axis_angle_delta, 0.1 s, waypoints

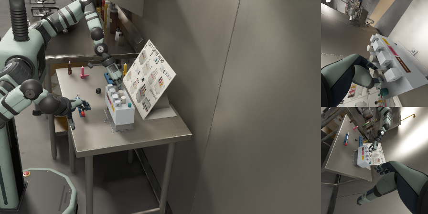R 344 -382 1133, 33 16 -93, 31 91 27, 81, tips 13 -10 103, 18 89 104, 3 90 105, -11 90 102. L 480 53 1018, 27 17 -95, -51 86 0, 14, tips 11 -20 105, 12 -56 106, 5 -38 53, -8 -36 47. Base. Camera 501 -1496 1954, 11 82 -56, 99 -6 10

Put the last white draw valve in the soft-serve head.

right position: 0.0 0.0 0.0; thumb: 0.0 0.0 0.0; index: 0.0 0.0 0.0; ring: 0.0 0.0 0.0
left position: 0.0 0.0 0.3; rotation: -0.16 0.18 0.97 0.9; gripper: 1.9; thumb: 0.0 0.5 0.0; index: 0.0 -0.5 0.0; ring: 0.0 0.1 0.1
base: 0.1 0.0 0.0
